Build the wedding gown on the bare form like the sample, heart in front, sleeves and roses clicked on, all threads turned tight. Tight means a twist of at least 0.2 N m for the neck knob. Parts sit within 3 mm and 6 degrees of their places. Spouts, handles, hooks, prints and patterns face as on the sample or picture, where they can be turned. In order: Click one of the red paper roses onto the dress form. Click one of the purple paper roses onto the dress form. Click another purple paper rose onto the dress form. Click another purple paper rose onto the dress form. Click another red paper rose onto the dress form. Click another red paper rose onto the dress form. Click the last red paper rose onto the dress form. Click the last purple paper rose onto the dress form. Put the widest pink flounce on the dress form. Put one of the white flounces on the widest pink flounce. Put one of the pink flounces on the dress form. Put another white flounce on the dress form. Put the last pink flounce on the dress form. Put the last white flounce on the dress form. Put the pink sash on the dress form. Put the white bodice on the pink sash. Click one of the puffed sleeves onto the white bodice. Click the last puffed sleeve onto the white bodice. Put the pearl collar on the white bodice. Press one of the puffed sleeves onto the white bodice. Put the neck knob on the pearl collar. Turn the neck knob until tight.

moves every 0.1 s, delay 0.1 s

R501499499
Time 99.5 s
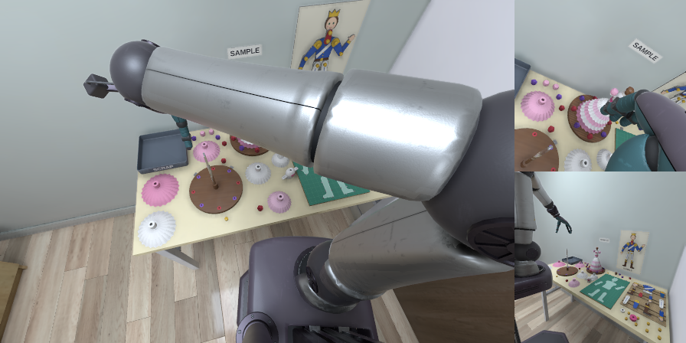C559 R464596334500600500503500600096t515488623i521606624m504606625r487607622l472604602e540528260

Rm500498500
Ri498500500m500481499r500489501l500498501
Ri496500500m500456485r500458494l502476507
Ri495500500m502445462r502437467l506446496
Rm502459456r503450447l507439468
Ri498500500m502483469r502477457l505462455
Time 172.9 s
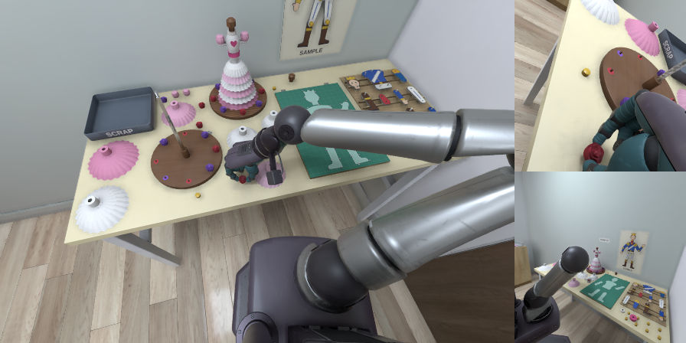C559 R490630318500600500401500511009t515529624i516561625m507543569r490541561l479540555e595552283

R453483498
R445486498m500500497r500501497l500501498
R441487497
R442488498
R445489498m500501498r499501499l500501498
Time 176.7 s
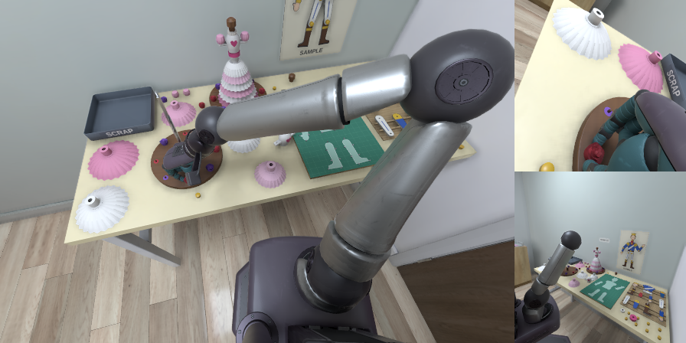C559 R453631318500600500401500511009t515529624i516560625m507545562r490543556l478541551e557541298

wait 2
R501497499t501511497i502488496
Rt500504499i500496499
R501496499t500499500i500501500
R501494499
R504488500500499500500t500497500i500502500
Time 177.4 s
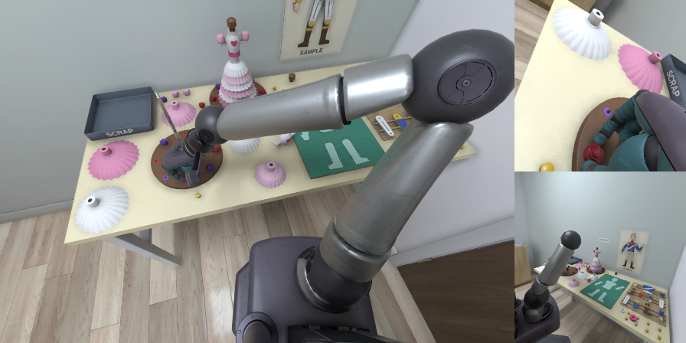C559 R453631317500600500401500511011t515528624i515562625m507545562r490543556l478541551e557540298

R509481502t500495500i500504500
R519477509500498500500t500494500i500509500m500499505r500500503l500500503
R527477517500497500500m500499504r500499504l500499503
R530483529500496500500i500505500m499500506r500498507l501498506e534518511
R527490538500496500500m499500506r500499504l500499503e529523520
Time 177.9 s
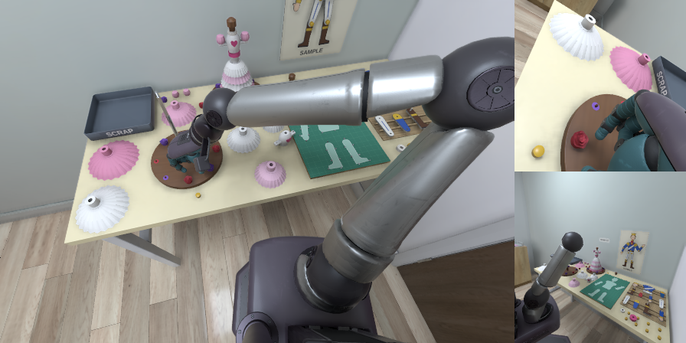C559 R459623321500600500400500508021t515522624i515571625m507544566r490542559l478541553e564541297

R518496549500496500500m500500506r500501503
R509501557500495500500i500501500m500499504r500500502l500500502
R498504561500495500500m500500502r500500502
R490505561500495500500m500500502
R484504561501495500500r500499501l500500502
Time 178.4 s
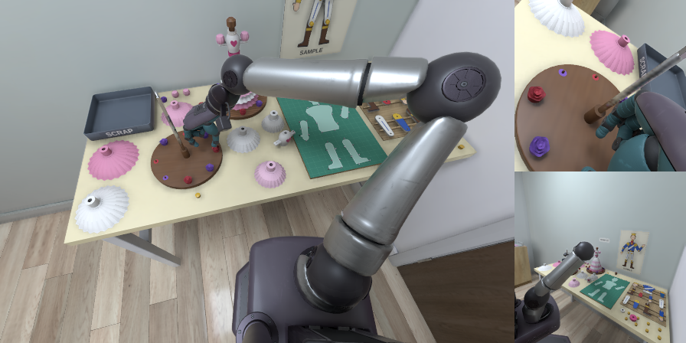C559 R464622344500600499400500501022t515521624i515572625m506544573r490541564l478540558e571552309

R480503559501495500500r500499501
R478503556501494500500r500499501l501500501
R478504550500494500500
R483506539500495500500r500500501
R488507527501496500500
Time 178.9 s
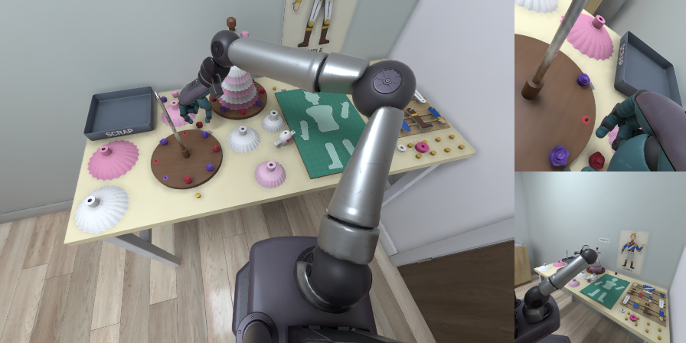C559 R455624368500600499400500493022t515521624i515573625m506544574r490540566l479540559e559565326

R494505514
hold
hold
hold
R500508499
R500516499e502510506
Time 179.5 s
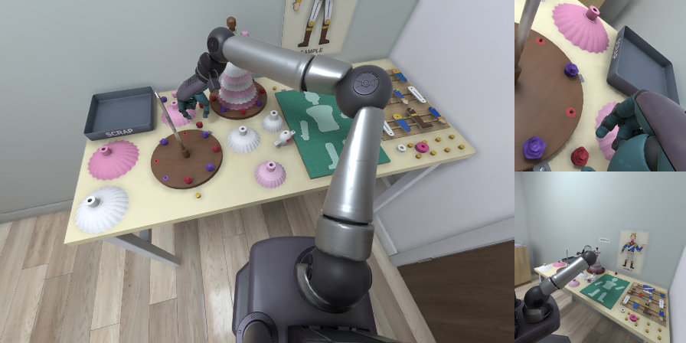C559 R453626373500600500400500490022t515521624i515573625m506544574r490540566l479540559e553570330

R500521499
R500519499t500504500i500495500
R501514499
R501509499i500495500
Rt500503501i500495500
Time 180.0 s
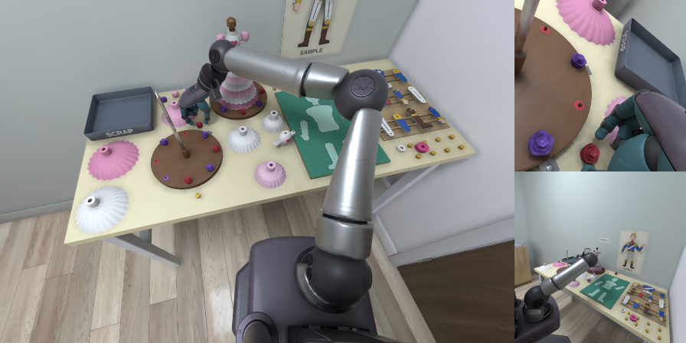C559 R452633373500600500400500490018t515524624i516569625m506544574r490540566l479540559e554574332

Rt500503500i500495500
R501500500t500504500i500495500
Rt500505500i500495500
Ri500495500
Rt500501499i500497499
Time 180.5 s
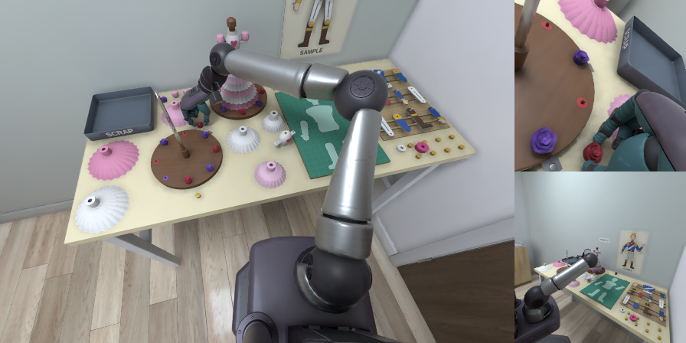C559 R453635373500600500400500490010t515528624i516563626m506544574r490540566l479540559e554574332

Rt500506498i501493497m500500498r500500498l500500499
Rt501510497i502489496m500500497r500500497l500500497
R500494497500501500500t501512497
R499485495m500500497r500500497
R494477488500504500500m500500497r500500497l501501498
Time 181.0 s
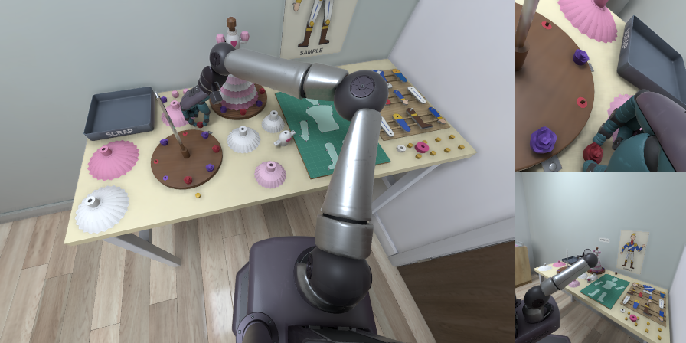C559 R453634373500600500400500490009t515528624i516561625m507544572r490540564l479540557e554574332

R487473479500509500500m500500497l501501498
R480474473500512500500m500500497r500500497l500501498
R477477475500512500500
R480484481500510500500m500500497r500501497l500500498
R485491486500508501500
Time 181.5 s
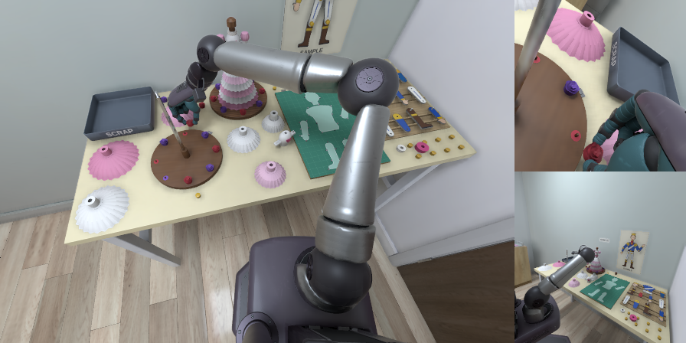C559 R447625366500600500400500502009t515529624i516561625m507544568r490540560l479541554e551564326

R491496489500506501500m500500497r500501498l500501498
hold
Rm500501497r499501499l500501498
hold
hold
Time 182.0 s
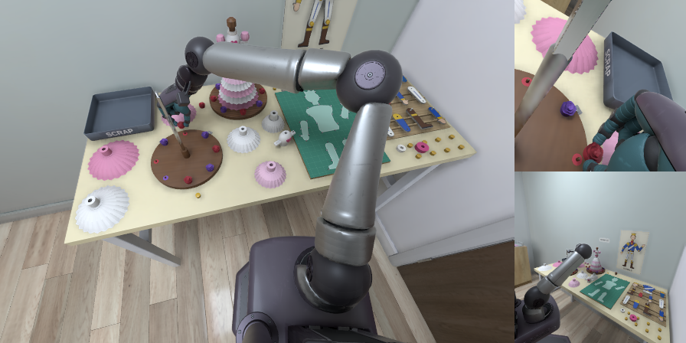C559 R442623362500600500401500510009t515529624i516561625m507545564r490541557l478542552e549560323

R501506499t502514496i502487496r500501499
R501513500t502515496i502486496
R501517500i502486495r500501499
R500516500t501515496i502485495
R500514499
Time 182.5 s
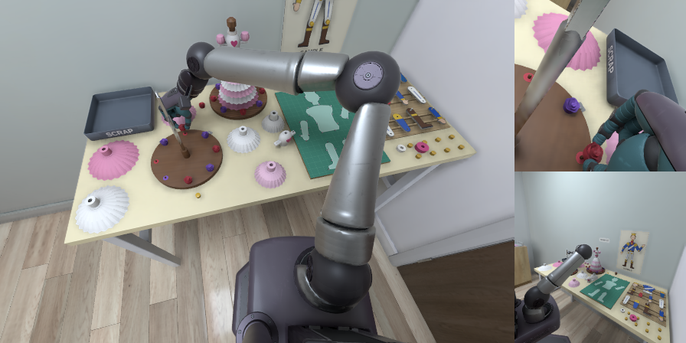C559 R442626362500600500401500510009t516529624i516561625m507545562r490543556l478542551e549561324

R501512499
R501509499
R501508499
R501509499
R501512499
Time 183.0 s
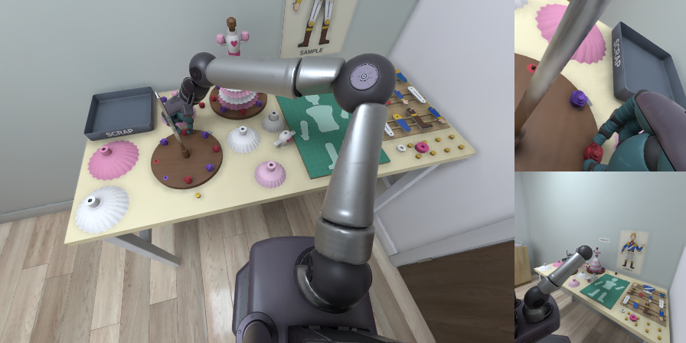C559 R442631362500600500401500510009t515529624i516561625m507545562r490543556l478542551e549562325

R501512499
R501511499
hold
hold
R501504499
R501498499e501502501
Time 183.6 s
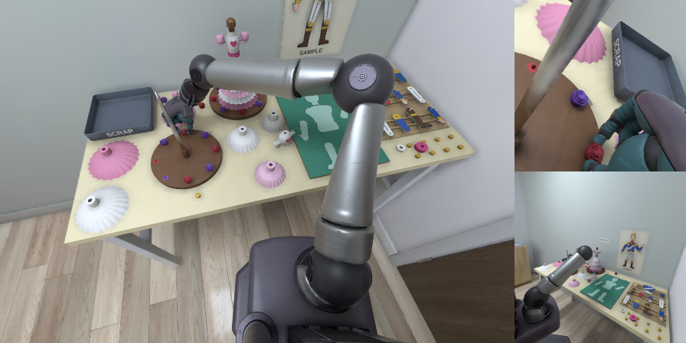C559 R442632362499600500401499511009t515529624i516560625m507545562r490543556l478542551e548562326

R501497499
R501497499
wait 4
R501497499
hold
hold
hold
Rt500508498i501492497
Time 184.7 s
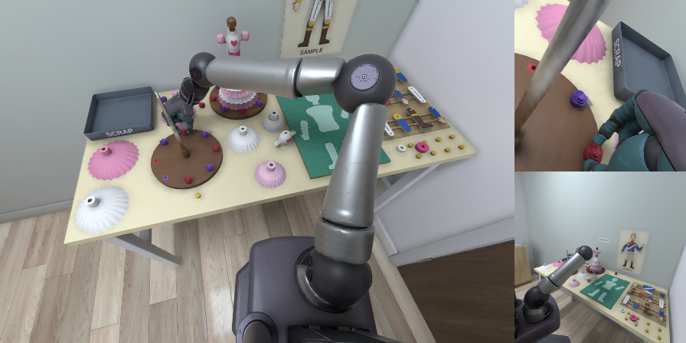C559 R442631362500600500401500510009t515529624i515561625m507545562r490543556l478542551e549562325

R500497499t500499500i500499500
R500496499t500498500i500502500
R501494499t500499500i500501500
R504490501t500498500i500503500
R507486505500502499500t500495500i499507500m500500501r500500501l500500501
R512484511500506500500t500494500i499509500m500499505r500498504l500498504
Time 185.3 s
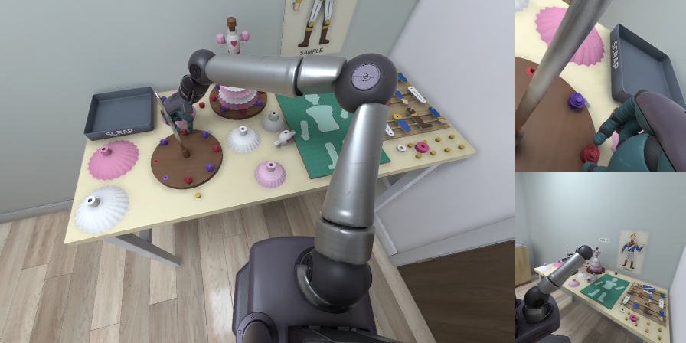C559 R443629362500600500401500511013t515526624i515564625m507545562r490543556l478542551e549562325

R516486517500511500500t500496500i500507500m500499504r500499504l501497504
R521491526500517500500m500498508r500498506l500499503
R522494532500521500500m499499507l500500502
R520498538500523500500r500500504l500500502
R516500541500523500500m500500502r500500502
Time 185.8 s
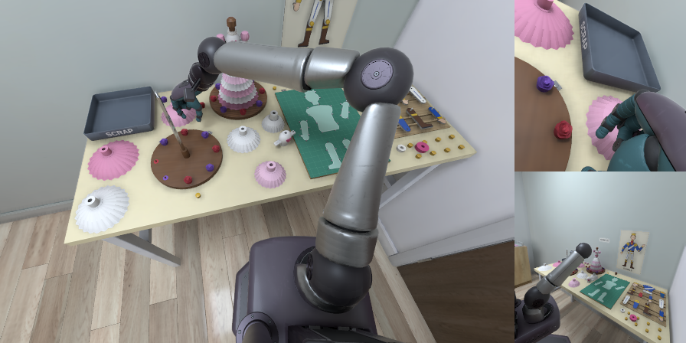C559 R450624372500600499405500531021t515521624i515572626m506543572r490540563l478540555e551557321

R510501542501523500500m500501502r500500502l500500502
R504500543501524500500r500500502
R499498541501523500500l501500502e475501503
R496497538501521500500r500500501
R497500530501517500500
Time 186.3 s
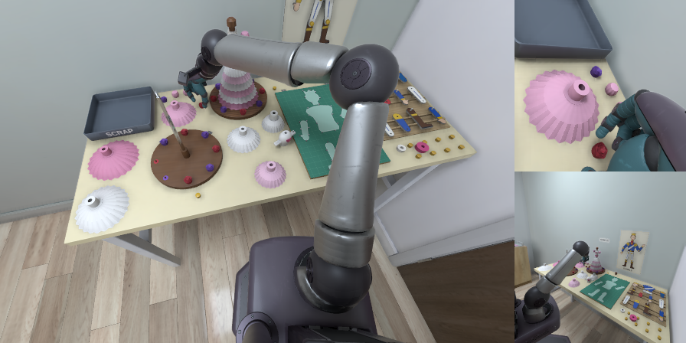C559 R452625390500600499421500561022t515521624i515572626m506544574r490541566l478540558e544556320

R498502520501513500500l500500501
R500502510
hold
hold
hold
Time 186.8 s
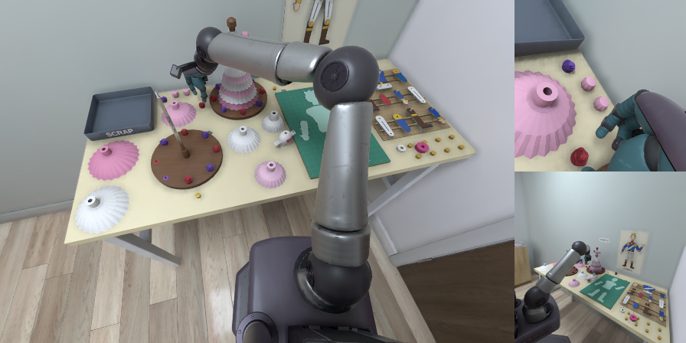C559 R452626397500600500431500572022t515521624i515572626m506544574r490540566l478540559e538557321

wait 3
R501500499
hold
hold
R501508499
R500516499
R500522499
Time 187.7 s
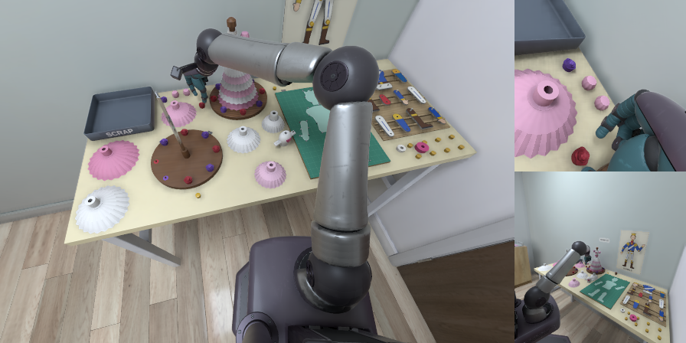C559 R452627397500600500430500572022t515521624i515572626m506544574r490540566l478540559e538557321

R500521499t501505500i500495500
R501515499
R501509499t500504500i500494500
R501504499t500504500i500494500
Ri500494500
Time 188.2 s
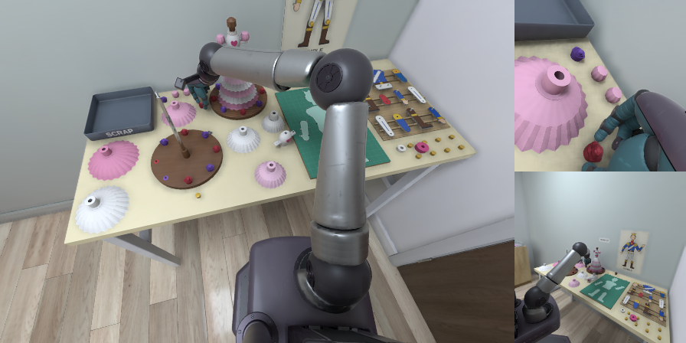C559 R451635397500600500430500572014t515526624i515567626m506544574r490540566l478540559e537559323

Rt500504500i500494500
Rt500504500i501494500
Rt500502500i500496499
Rt500506498i501492497m500500498r500500498l501500499
Rt501511497i502489496m500500497r500500497l501500497
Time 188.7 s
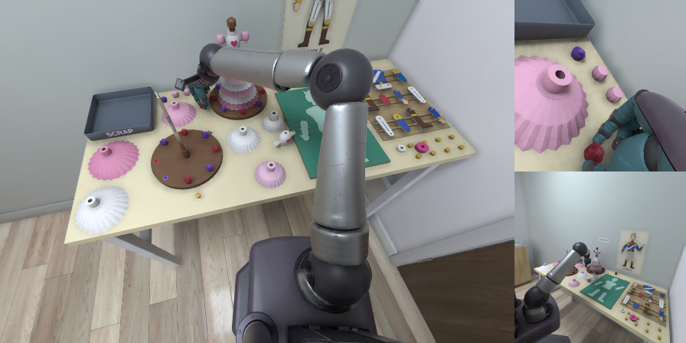C559 R451635397500600500430500572010t515528625i515562626m506544574r490540566l478540559e537559323

Rt501512496m500500497
R499493499t501513497i501489497m500500497r500500497l500500498
R495482499t500509498i500492498m500500497r500500497l500500498
R484469497500501500500t500505499i500495499m500500497l500500498
R471459494500502500500m500500497r500500497l500501498
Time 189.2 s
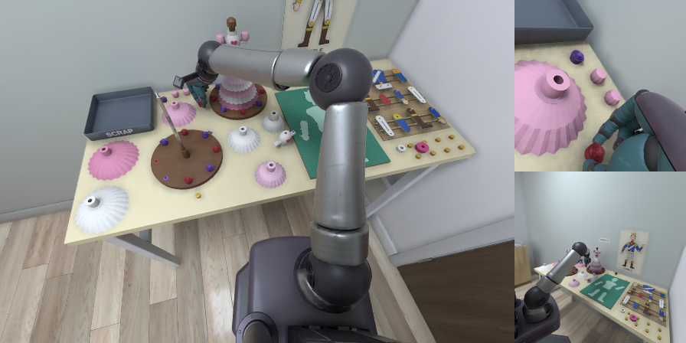C559 R450632397500600500430500572009t515529624i515562626m506544569r490540561l479540555e537558322

R459455489500502500500t501505499m500500497r500501498
R452455484500502500500i501494498
R449458478500502500500e462502492
R448462473500503500500e462502491
R450467465
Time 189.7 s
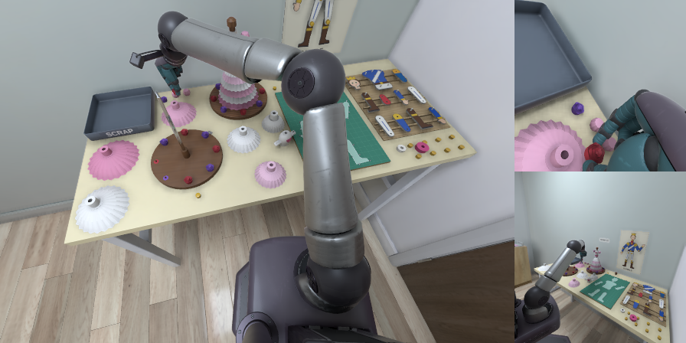C559 R432614392500600500433500574010t515528624i516562626m506544566r490541559l478541554e525557319

R453472458500502500500
R461480449501502500500
R470489441
R483499435500502500500
R495508433
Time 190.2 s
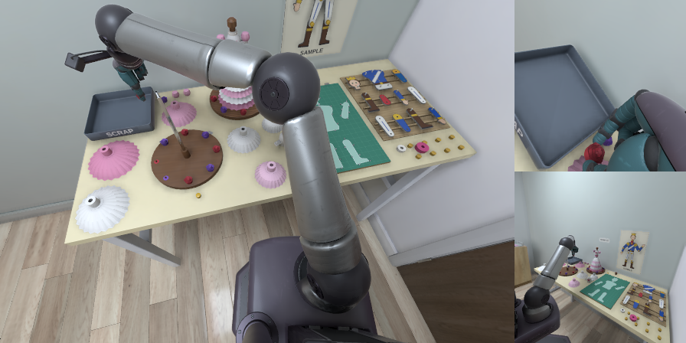C559 R414605372500600500435500576010t515528624i516562625m506544566r490541559l478541554e513554311

R507517434500502500500
R517524437e519473468
R523528441500502500500
R527531447m500500501
R526530456t500507499
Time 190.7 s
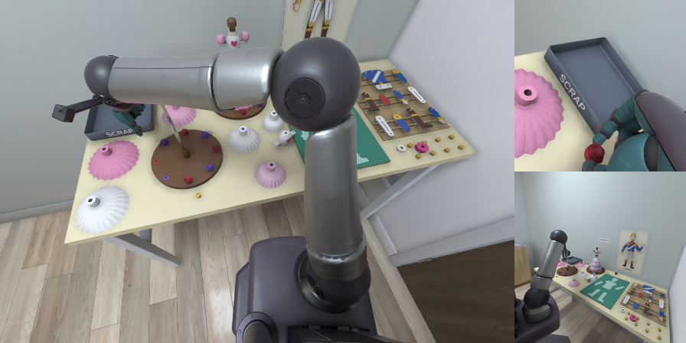C559 R418614345500600501437500578010t515528624i516562625m506544566r490541559l478541554e518542297

R522526468499501500500t500506499
R515518480
R509510490
hold
hold
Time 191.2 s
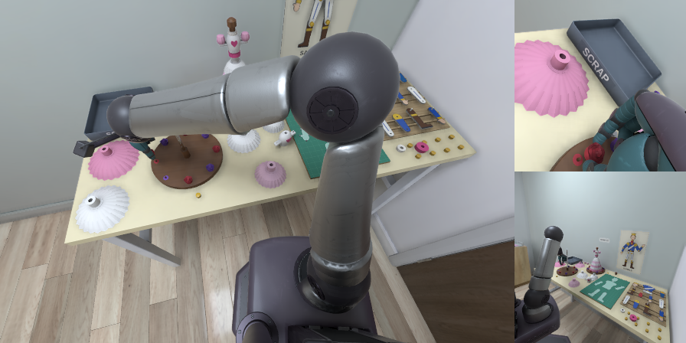C559 R425623335500600500438500578010t515529625i516562626m506544567r490541559l478541554e523537289

hold
hold
R500505499t501508498i501493498m500500499r500501500
R500512499r500501499l500500499
R500517499m500500498
R500517499
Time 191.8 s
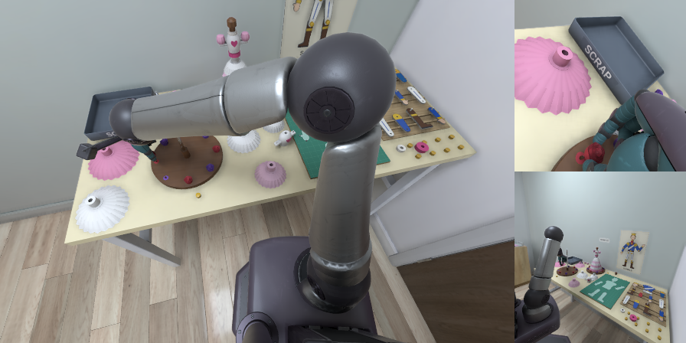C559 R425626335500600500438500578009t515529624i516562626m506544566r490542559l478541553e522537289

R500513500r499501499
R500510500
R501508499
R501508499
R501509499t501508498i501492498m500500499l500501499
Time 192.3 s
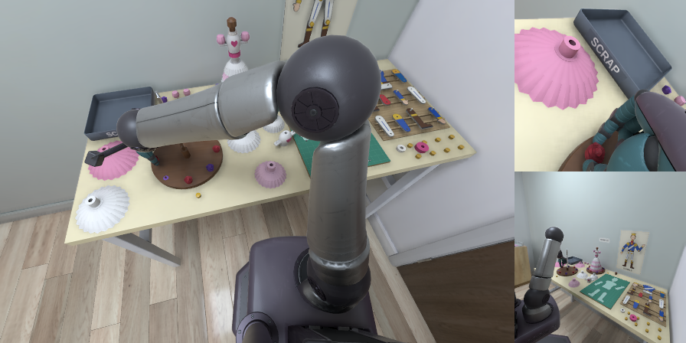C559 R425631335500600500438500578009t515529624i516562625m506544565r490543558l478541553e520538291

R501510499i501493498
Rt501510498i501492498r500500499
R501509499t501511497i501491497m500500499
Rt501512497i502488496r500500499l501500499
Rt501514496i502487496
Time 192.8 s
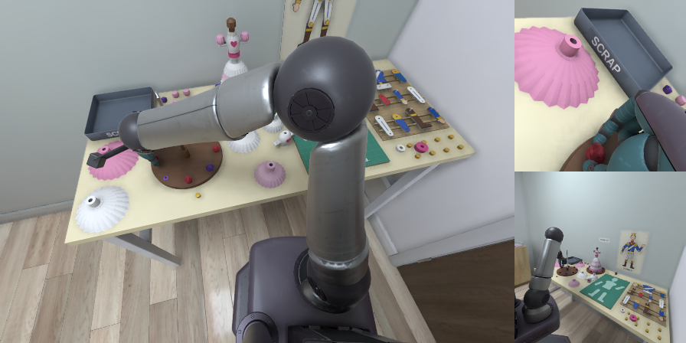C559 R425632335499600500438500578009t515529624i515561625m506544564r490543557l478542552e518538291

Rt501516496i502485495m500501499r500501499
hold
R502506499t501508498i501492498
R502501499t501500500i500501500m500499501r500499500
R502498499t500498500i500503500
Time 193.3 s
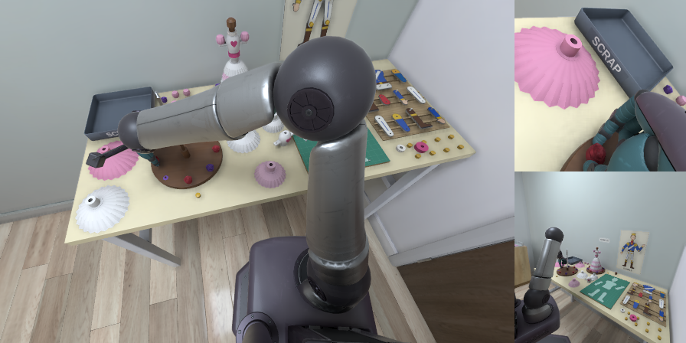C559 R425632335500600500438500578010t515528624i516560625m507545563r490543556l478542551e519538291

R502497499t500496500i500505500
R502493499
R503487499i499504500m500500501r500500501l500500501
R503485499t501506500i500497500m500499511r500498510l501497508
R502487499t501506500i500497500
